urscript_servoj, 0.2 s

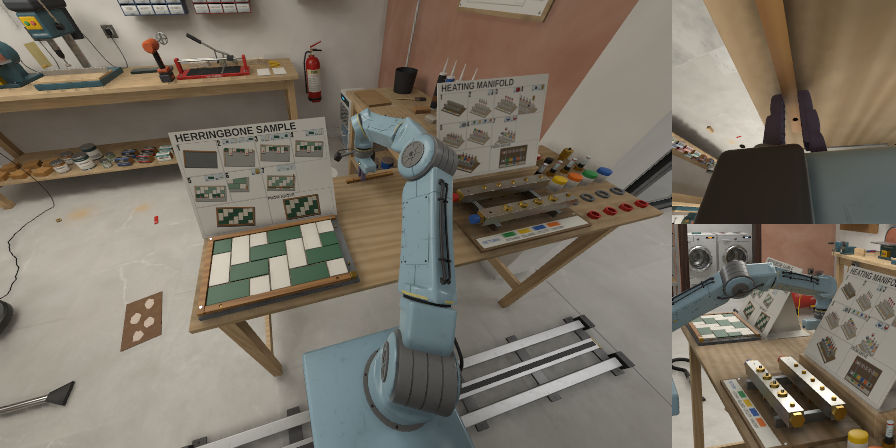R joints 27 55 40 59 -60 90 68, 706 -117 22, 0 -2 -100, -100 -6 0, 14. Torso joints 407. Base. Head -15 47. Camera 17 165 534, 66 -17 -73, -25 -97 0
servoj([0.4685, 0.9670, 0.6939, 1.0319, -1.0556, 1.5712, 1.1811])
rq_move(205)
set_torso([0.407])
set_base([0.000, 0.000, 0.0000])
set_head([-0.2545, 0.8240])

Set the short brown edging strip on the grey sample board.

servoj([0.4706, 0.9314, 0.6920, 1.0357, -1.0470, 1.6038, 1.1523])
rq_move(223)
